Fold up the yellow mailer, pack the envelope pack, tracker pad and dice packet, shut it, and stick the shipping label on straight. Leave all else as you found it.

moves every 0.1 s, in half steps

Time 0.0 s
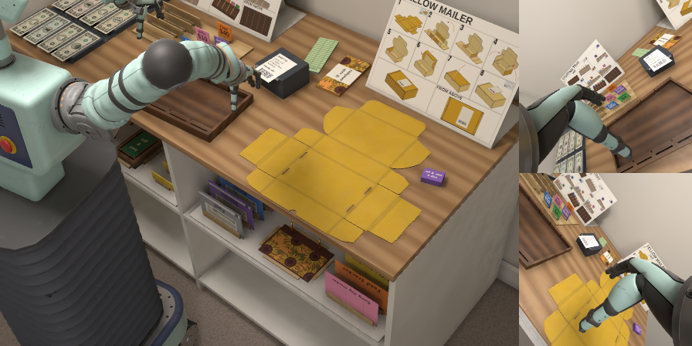C547 R470792592500600500549500587081t513490603i518589604m503590605e444704514 L406783659500600500451500413081t513510603i518411604m503411605e326726668

R496496499 L496496499
B500498499
B499492498
B498484497
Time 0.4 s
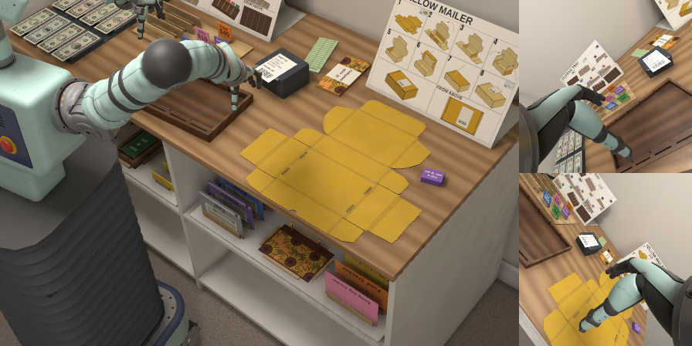C547 R471792591500600500550500587081t513490603i518589604m503590605e445704513 L407783658500600500450500413081t513510603i518411604m503411605e328725667

B496475494
L507498492 B495467492
B494461491
B493454489
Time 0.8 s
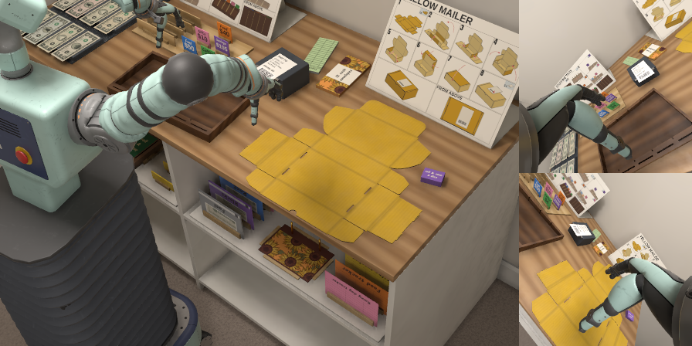C547 R485792577500600500552500586081t513490603i518589604m503590605e454704502 L423783646500600500448500414081t513510603i518411604m503411605e341725659

B493448488
B492444487
B491440486
B490436485
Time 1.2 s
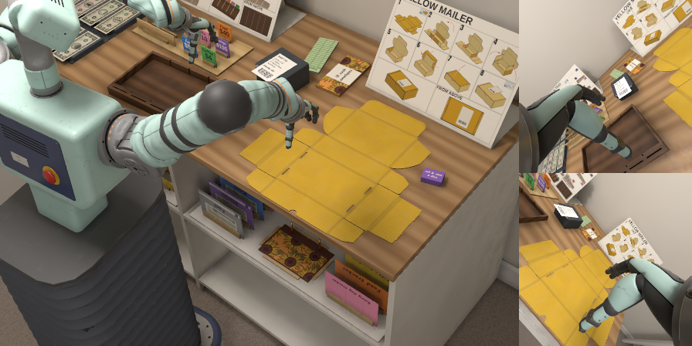C547 R503792558500600500555500584081t513490603i518589604m503590605e472704482 L443783629500600500445500416081t513510603i518411604m503411605e365726643

R499498496 B490434484
B490433484
B490433484
B490434484
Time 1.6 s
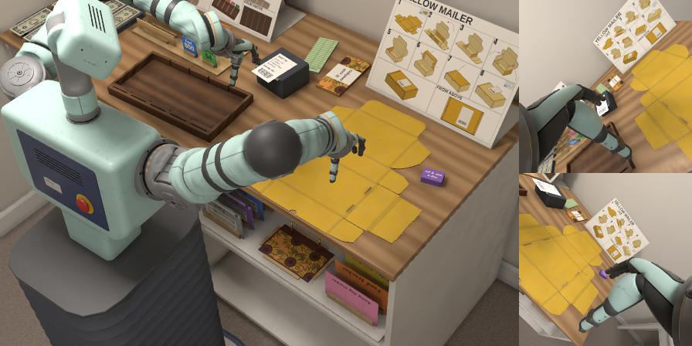C547 R529792527500600500559500580081t513490603i518589604m503590605e491704456 L474783601500600500441500420081t513510603i518411604m503411605e392725623

B491435485
B491438486
B491443487
B492448488
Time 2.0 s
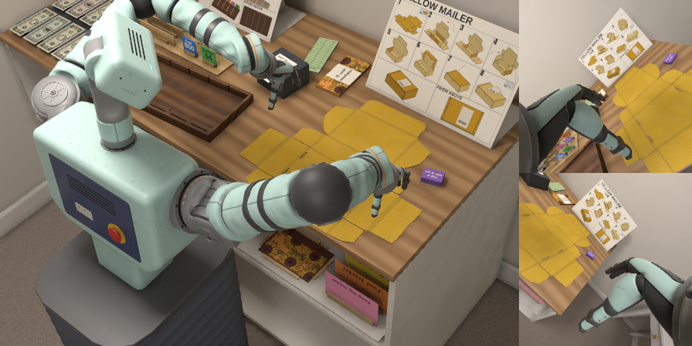C547 R549792502500600500563500578081t513490603i518589604m503590605e508704432 L497783579499600500437500422081t513510603i518411604m503411605e416726603

B493453489
B494459490
B495466492
B496473494
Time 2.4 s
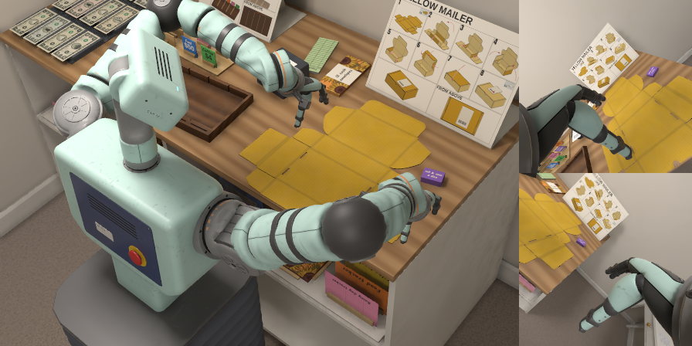C547 R559792487500600500565500576081t513490603i518589604m503590605e519704416 L509783565500600500435500424081t513510603i518411604m503411605e432726589

B497481495
B499489497
hold
hold
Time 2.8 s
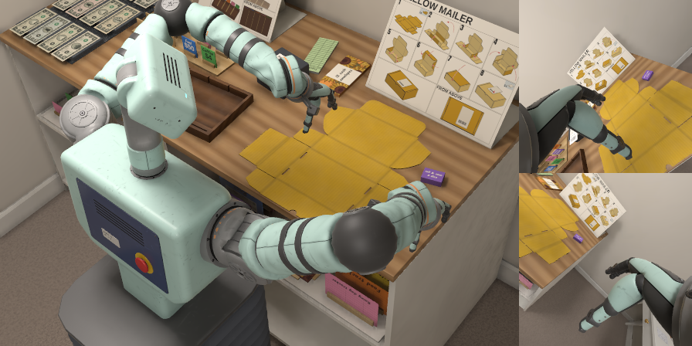C547 R563792481500600500566500576081t513490603i518589604m503590605e522704411 L514783560500600500434500425081t513510603i518411604m503411605e437726585

hold
hold
hold
hold
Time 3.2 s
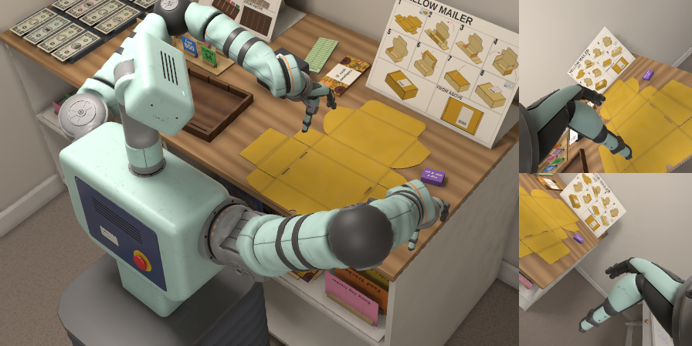C547 R563792482500600500566500576081t513490603i518589604m503590605e522704411 L514783560500600500434500425081t513510603i518411604m503411605e437726585

Rt509506502i500504498m500502500
Rt536527499i501513494m500509498
Rt550553486i503524485m500522494
Rt539572469i504526481m500529487
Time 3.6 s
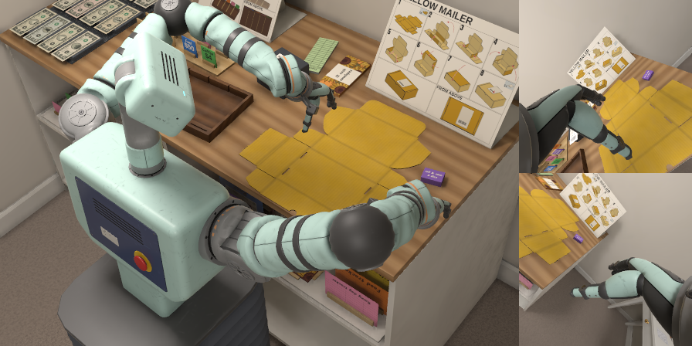C547 R563792482500600500565500576069t557523599i519605596m503605602e522704411 L514783560500600500434500424081t513510603i518411604m503411605e437726585

Rt502574460i504520483m500524487
Rm500514490
Rm500508493
Rm500506495
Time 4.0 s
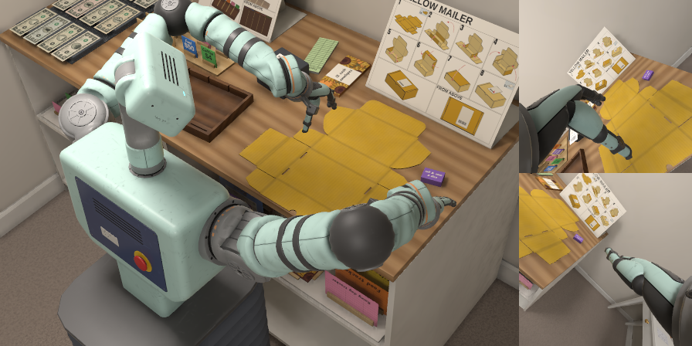C547 R563792482500600500566500576025t550584564i522619584m503625589e522704411 L514783560500600500434500425081t513510603i518411604m503411605e437726585

Rt495504498i500502497m500504496
R499494504503500499500
R512488510508498496500i500501499
R531480522518496491500i500500499
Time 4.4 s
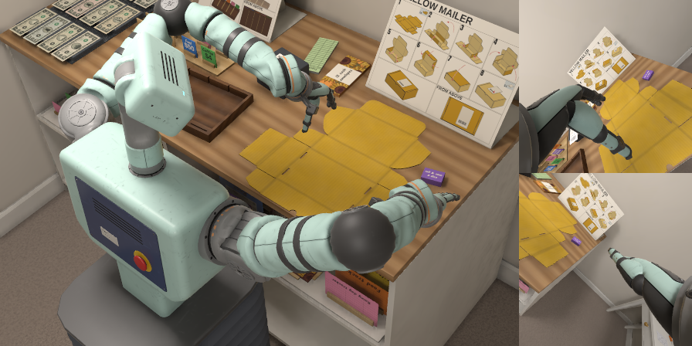C547 R565791484502600504565495576024t547587563i522619583m503628586e522705410 L514783560500600500434500424081t513510603i518411604m503411605e437726585

R548472534529494488500i500501499
R563464541536490484500i500501498
R570458550542486480500
R570456556545480479500i500502498
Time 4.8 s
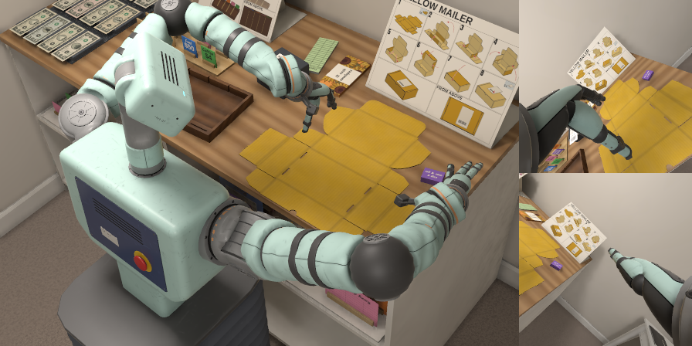C547 R580783495511594533555466576024t547587563i522619584m503628586e529716406 L514783560500600500434500425081t513510603i518411604m503411605e437726585

R568460562545474479500i500502497
R560470569543468478500i500502497
R544484579536462478500e567602528
R524502590528454479500e568596551
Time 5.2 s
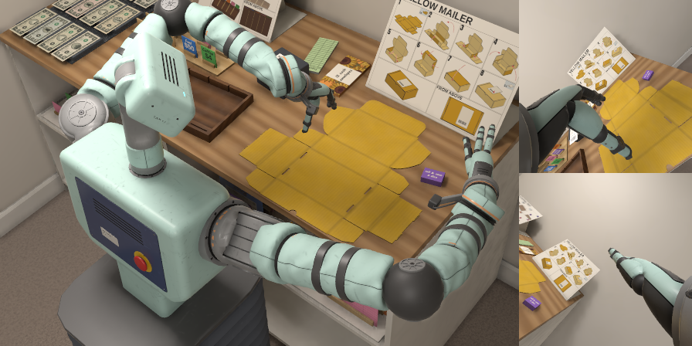C547 R591779512511578562527438573024t547587563i522619584m503628586e541734408 L514783560500600500434500425081t513510603i518411604m503411605e437726585

R499522602517444480500
R477542604504440482500
R458556604488438484500
R445566600474438481500
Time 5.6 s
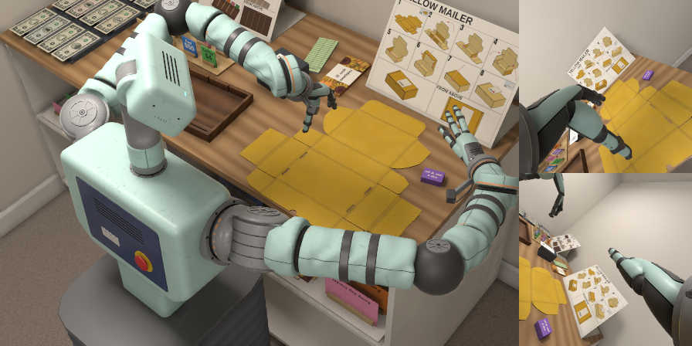C547 R586788533493577564489436576024t547587563i522619584m503628586e555750430 L514783560500600500434500424081t513510603i518411604m503411605e437726585

R442566589464442480500e527526632
R447560573455448477500e512510632
R456548558449454475500e500494630
R470532543448462473500e490482625
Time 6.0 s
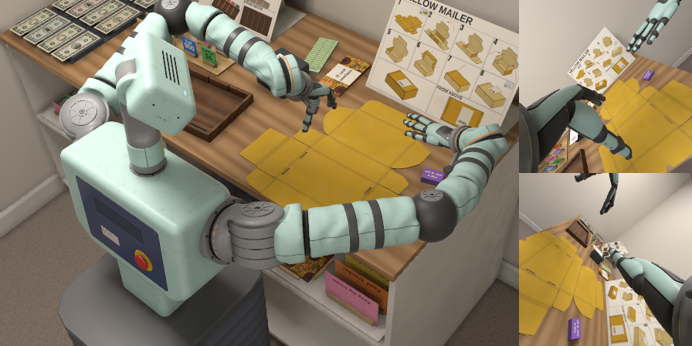C547 R574804550488596526444472578024t547587563i522619584m503628586e557753458 L514783560500600500434500424081t513510603i518411604m503411605e437725585

R481518532448472471500e481480612
R492502525455482471500e477478593
R497492516462490473500e478480577
R499486510469494478500e477484558
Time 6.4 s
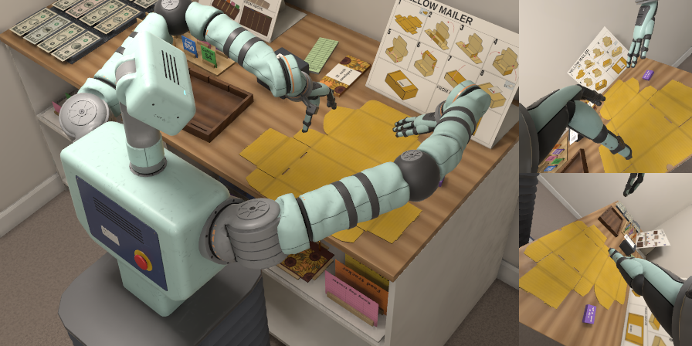C547 R574805554507600494432509573024t547587563i522619584m503628586e553748478 L514783560500600500434500424081t513510603i518411604m503411605e437725585

R500486506478496483500
R499492502488498490500
hold
R496496499
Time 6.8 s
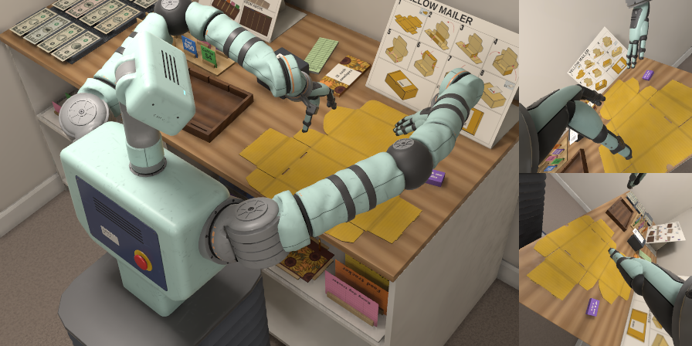C547 R575804554513598486432519571024t547587563i522619584m503628586e550746484 L514783560500600500434500425081t513510603i518411604m503411605e437725585

hold
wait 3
R494494498
R492492498
R492494498
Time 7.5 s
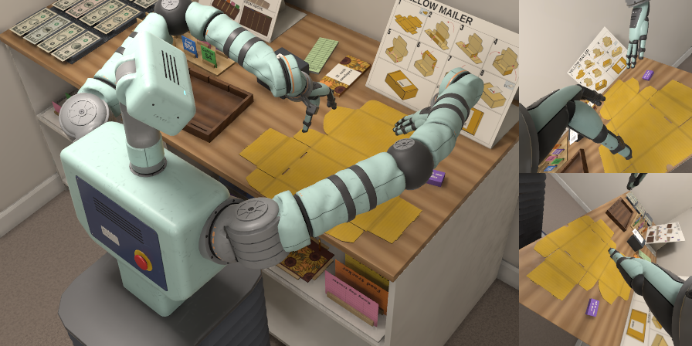C547 R574804554513598486432519571024t547587563i522619584m503628586e550745483 L514783560500600500434500424081t513510603i518411604m503411605e437725585

hold
hold
hold
L499496502
L509494505498500493500
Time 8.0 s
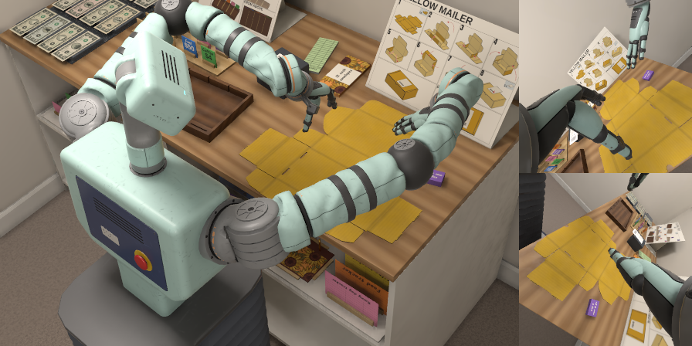C547 R574803554513598486432519571024t547587563i522619584m503628586e551745483 L514783560500600500434500424081t513510603i518411604m503411605e437725585

L525490508495500484500e498510506
L541484515491500474500e494516511
L557476525490502465500e491522516
L571466535489506457500e488522517
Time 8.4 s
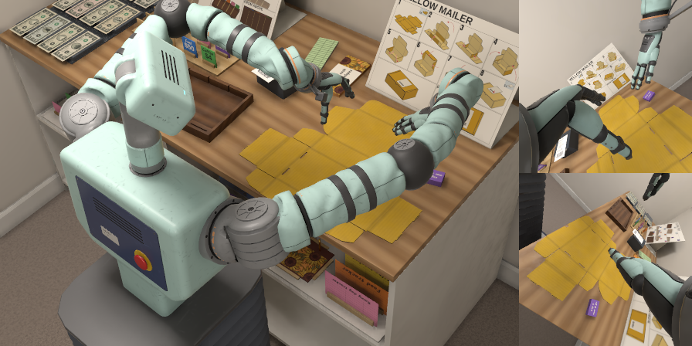C547 R574803554513598486432519571024t547587563i522619584m503628586e550745483 L526779565522597493435509425081t513510603i518411604m503411605e437728587

Re498506506 L578456546491510449500e488528519
Re498506506 L579444557495514442500e484534522
L572436563502520440500e480536523
L558434567511528440500e482544524
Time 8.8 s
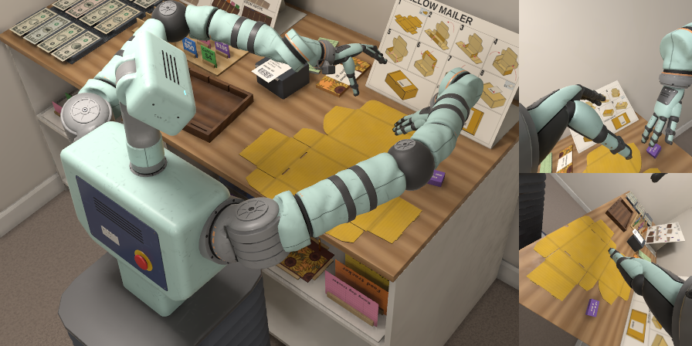C547 R574803554513598486432519571024t547587563i522619584m503628586e551745483 L545766577558581487434536434081t513510603i518411604m503410605e434734590

L539438569518532445500e478544524
L520454567526536452500e474546523
L501474563533540462500e474546521
L481502559540542475500e477550520
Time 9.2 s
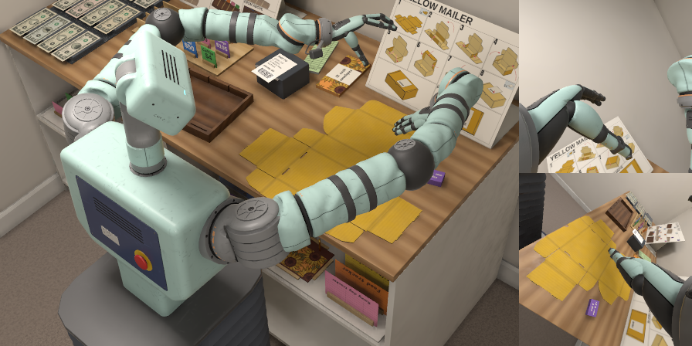C547 R574803554513598486432519571024t547587563i522619584m503628586e551745483 L549758592576563483435568465081t513510603i518411604m503410605e428741595

L465530556542544488500
L451558554541542503500
L438580556539538515500e477540512
L430592555534534524500e481538508
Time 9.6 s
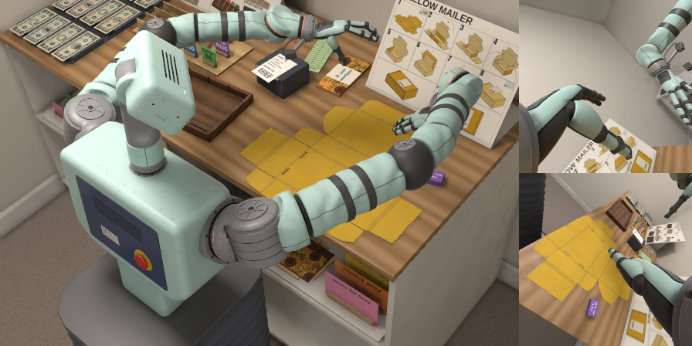C547 R574804554513598486432519571024t547587563i522619584m503628586e551745483 L538773604566573482427568507081t513510603i518411604m503410605e422750599

L424598553528528532500e486532506
L421592550523524534500e486526504
L423582543517518533500e488522505
L432566535512514529500e491518501
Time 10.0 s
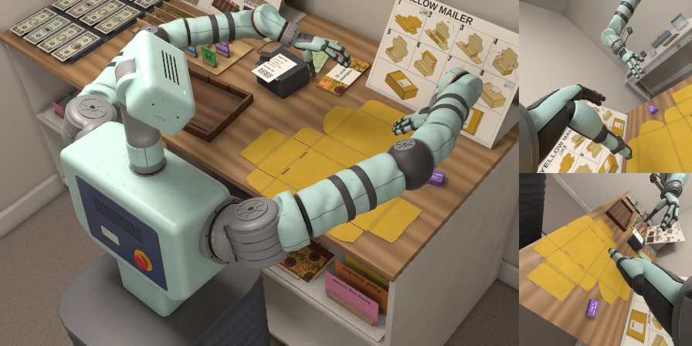C547 R574804554513598486432519571024t547587563i522619584m503628586e551745483 L523792613547587485417549527081t513510603i518411604m503410605e417756600

L447546527509510524500e498512499
L465528516505506516500e503508497
L482512505
hold
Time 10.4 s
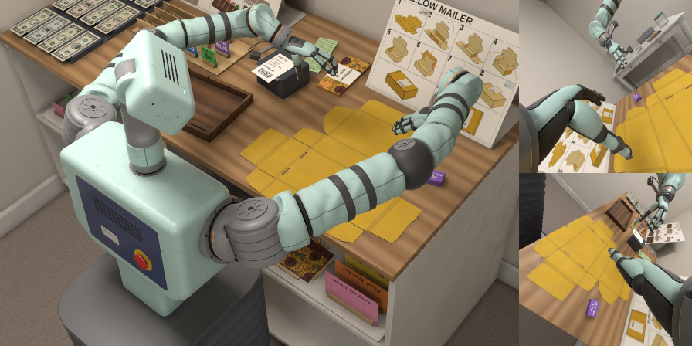C547 R574803554513598486432519571024t547587563i522619584m503628586e551745483 L514799618535593486414538534081t513510603i518411604m503410605e415758601

hold
hold
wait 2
L495494496
L495492494
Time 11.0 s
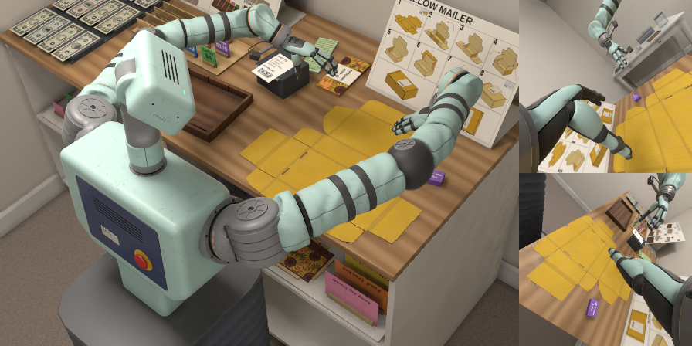C547 R574803554513598486432519571024t547587563i522619584m503628586e551745483 L514799617535593486414538534081t513510603i518411604m503410605e415758601

hold
hold
hold
R497500497 L498500499
R497512497e500518506 L498512499e508514501
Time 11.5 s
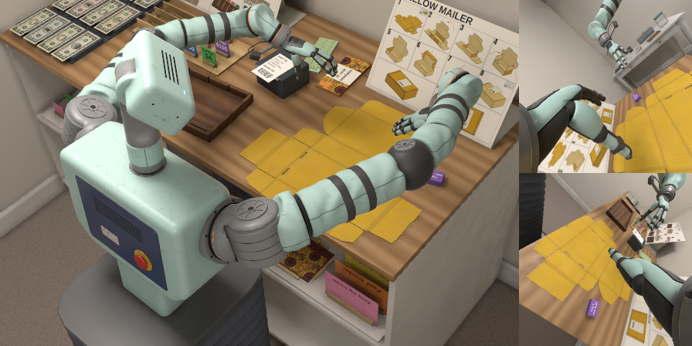C547 R574804554513598486432519571024t547587563i522619584m503628586e551745483 L514799617535593486414538534081t513510603i518411604m503410605e415758601

R499526497e506534506 L499528497499500502500e505530506
R498540499e511546504 L499540497e503544511
R500550500499500502500e512552502 L500548500e500548513
R498550499e514552502 L500550500e500548513
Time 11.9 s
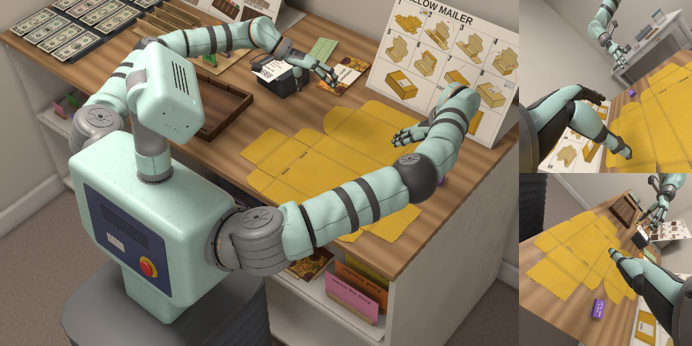C547 R574813554513598486432519570024t547587563i522619584m503628586e553754482 L514809617534593486413537533081t513510603i518411604m503410605e415766603

R497544497e515550499 L499546497e500548513
R497536497e513546498 L496536499e500544515
R497536497e515546500 L495536496e500544515
R497536497e515546500 L497536497e500542515
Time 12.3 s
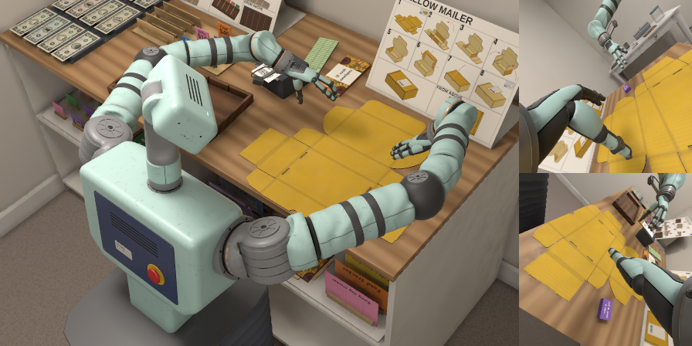C547 R574824554512598486432519570024t547587563i522619584m503628586e557764480 L514819617534593486413537533081t513510603i518411604m503410605e413776607

R499538497e515548500 L499538497e502544513
R498534499e515544500 L498534499e500540513
R497530497e515542499 L499530497e500538515
R497526497e516544497 L497526497e499538516
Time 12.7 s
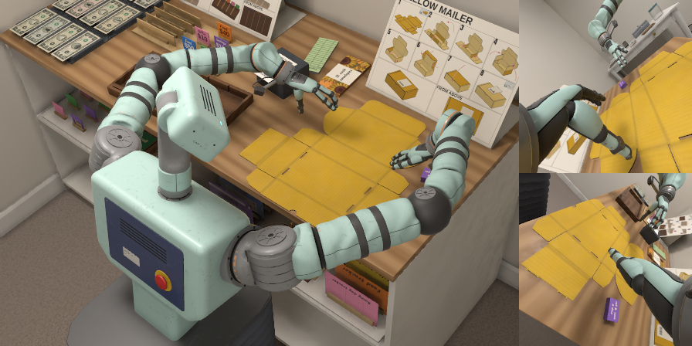C547 R574833554512598486432519570024t547587563i522619584m503628586e561774478 L514829617534593486413537533081t513510603i518411604m503410605e412784610

R497518497501500498500e516542497 L497516497e497532516
R497502497e509526499 L497502497501500498500
L497494497
hold
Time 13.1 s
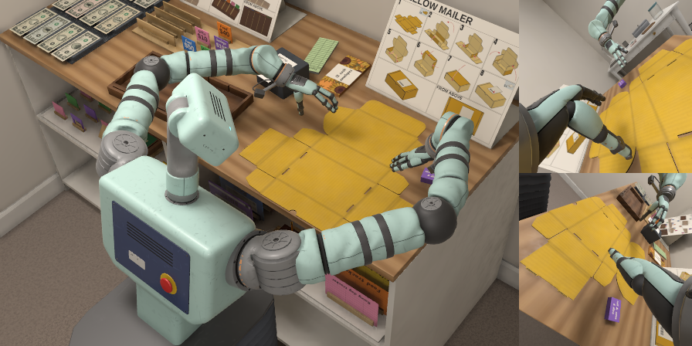C547 R574834554513598486432519571024t547587563i522619584m503628586e563779476 L514830618535593487414538533081t513510603i518411604m503410605e410788612

hold
hold
R516528516 L516528516499500502500
R533554529500502500500 L531554529
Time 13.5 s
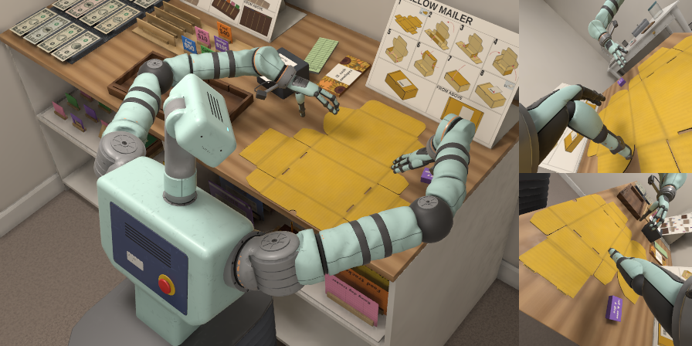C547 R576838556513598486432519571024t547587563i522619584m503628586e563780479 L516834619534593486413537533081t513510603i518411604m503410605e413790612

R539564536 L537564535
R537562535 L535562534501500503500
R526552525 L526554525
R515544513 L515546513
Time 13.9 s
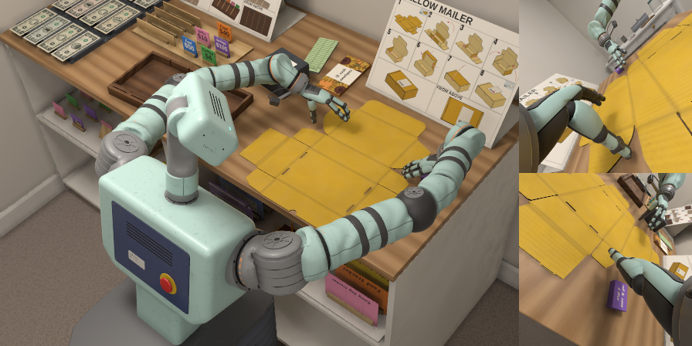C547 R584852563512598486432519571024t547587563i522619584m503628586e558790493 L524847627533593486413536534081t513510603i518411604m503410605e427799607

R506534506 L505534504
R500524500 L499524497
R495512496 L497512497
R495504496
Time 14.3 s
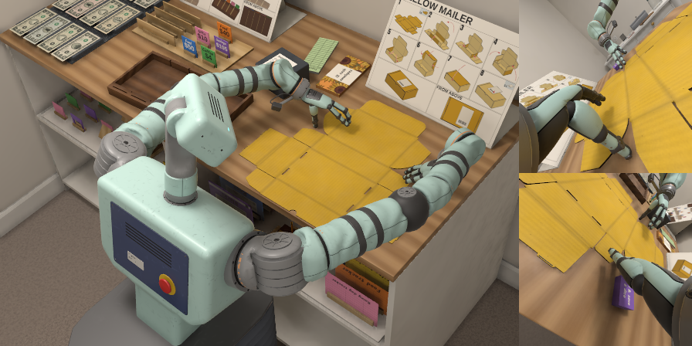C547 R584856564513598486432519571024t547587563i522619584m503629585e555794497 L524851627533593486413536534081t512510603i518411604m503410605e430802605

Ri501502498m501500500
Ri501502497
R493498502 L499504496
R476496509m501499502 L510504480t501501500
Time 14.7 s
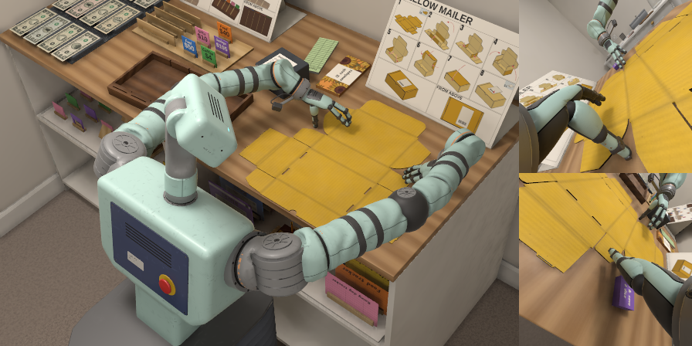C547 R584857564513598487432518571025t547587563i522619583m503630584e555794498 L525851626532594487413535534081t511512603i518411604m503410605e431802605

R458496514i501502497m501499502 L518502462
R457496497 L504500453
R462496475i501502496m501498502 L485500453t504495502
R465496464i501503495 L476500457t505495502
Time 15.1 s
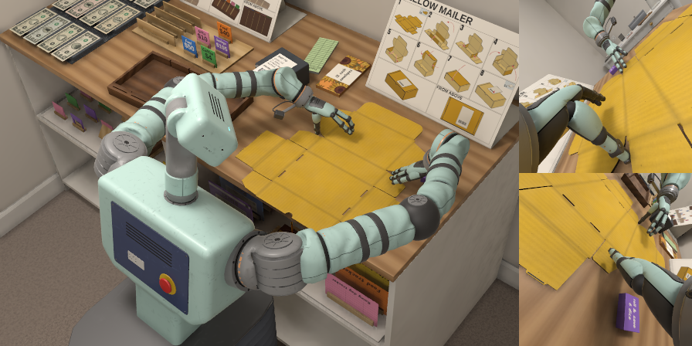C547 R575856563513598487433519571025t547587563i523619583m503629585e559792490 L525851618532594487413535534081t510512602i518411604m503410605e426801607

R473496466i500501498 L476500463t506495502
R483498480i500500499 L484500478
Lt505498501
Ri499500500 Lt505499501
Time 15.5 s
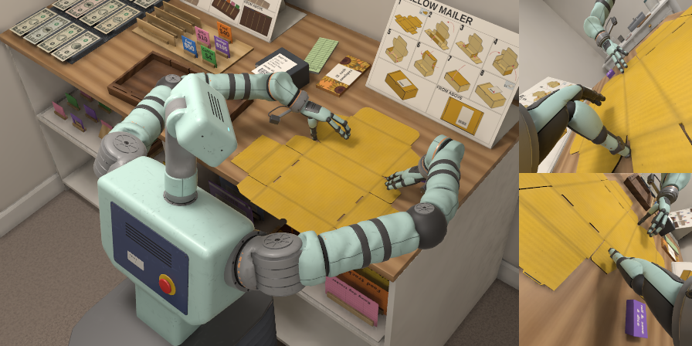C547 R573856559513598486432519571024t547587563i523618584m504629586e561791483 L523851614533594487413535534081t512509604i518411604m503410605e421800609

Ri500502497
R499494497i500503496 L497496495498502499500
R496470499 L494468492500504500500
R487448502499500497500 L488440490504508501500t500498501i500502501m500503500
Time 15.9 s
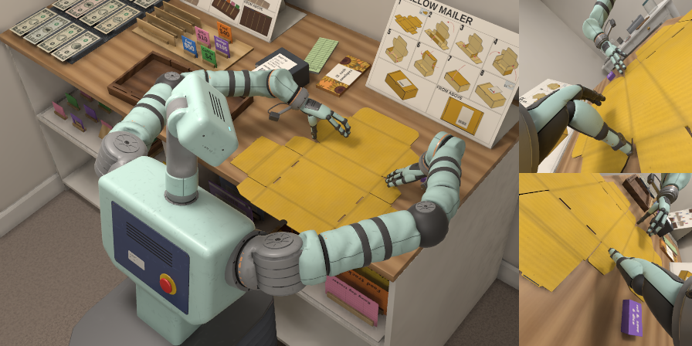C547 R572852559513598486433519571024t547587563i522619584m504628586e562789483 L522847614532594487414535536081t516508604i518411604m503410605e421799609

R456456507495496494500i500502497m500500499 L477448480509518505500t497497501m500501500
R426474514492494493500i500500499m499501499 L466470468512528508500t497491502i500506502m500503501
R414484519490494493500 L460484466513532511500t498499500i500504501m500504500
R414488521490494491500i500500499 L462490467513532511500t499495501i500504501m500503500
